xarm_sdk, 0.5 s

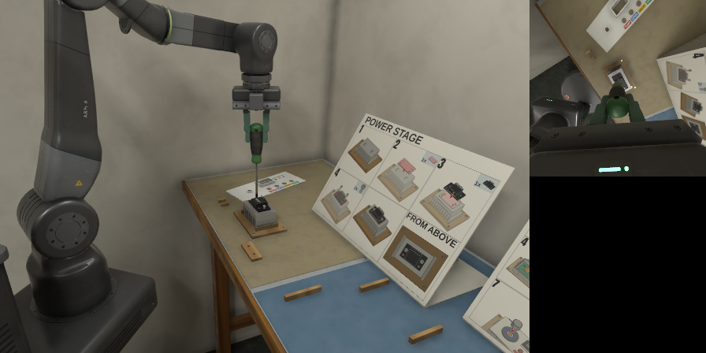R 419 -283 230, 0 0 -100, 31 -95 0, 31. Camera -439 -569 518, 88 27 -40, 30 -95 1
arm.set_servo_cartesian([419.1, -282.9, 229.7, 179.8, -0.2, 17.9])
arm.set_gripper_position(239)

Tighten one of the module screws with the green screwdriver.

arm.set_servo_cartesian([420.1, -278.4, 227.2, 179.8, -0.3, -47.8])
arm.set_gripper_position(166)
